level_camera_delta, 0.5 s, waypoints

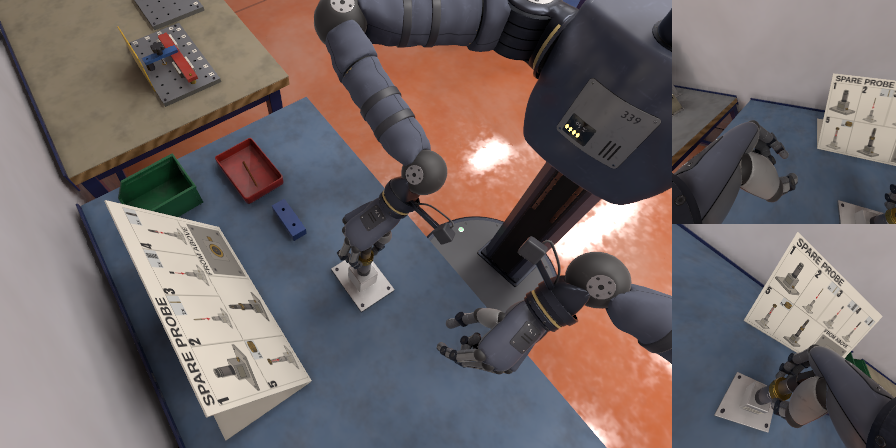R 49 765 342, 0 100 0, -90 0 -43, 24, tips 14 27 124, 24 66 125, 6 66 125, -10 43 56, -22 42 51. L 169 669 161, -55 79 27, 44 0 90, 13, tips 15 -27 124, 15 -67 126, 7 -43 74, -10 -40 66, -21 -39 60. Base. Camera 1723, -1 88 47, 100 1 0

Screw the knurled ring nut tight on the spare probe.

R499500501500569500485t506523493i498489497m500489496r500500500l500500500 L500500500500500500501t499499500i500500500m500500500r500500499l500500500 B500500500
